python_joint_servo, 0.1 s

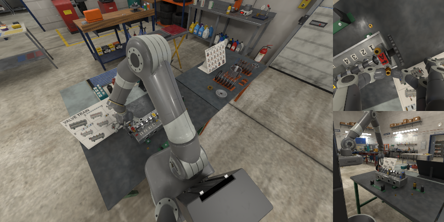R joints -4 34 24 118 -35 38 -38, 489 197 201, 0 0 -100, 28 96 0, 10, tips 0 -18 157, 30 100 174, 0 14 160, -30 101 174. Torso joints 900. Base. Head -26 55. Camera 5 125 959, 52 -25 -82, -44 -90 0
arm.servo_j([-0.065, 0.590, 0.426, 2.058, -0.607, 0.667, -0.666])
arm.gripper.move(0.010)
arm.move_thumb(0.000, -0.018, 0.157)
arm.move_index(0.030, 0.100, 0.174)
arm.move_middle(0.000, 0.014, 0.160)
arm.move_ring(-0.030, 0.101, 0.174)
torso.move(0.900)
base.move(0.000, 0.000, 0.000)
head.move(-0.459, 0.957)

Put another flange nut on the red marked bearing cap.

arm.servo_j([-0.067, 0.597, 0.421, 2.058, -0.610, 0.658, -0.661])
arm.gripper.move(0.000)
arm.move_thumb(0.000, -0.016, 0.156)
arm.move_index(0.030, 0.101, 0.173)
arm.move_middle(0.000, 0.010, 0.158)
arm.move_ring(-0.030, 0.100, 0.174)
head.move(-0.457, 0.958)
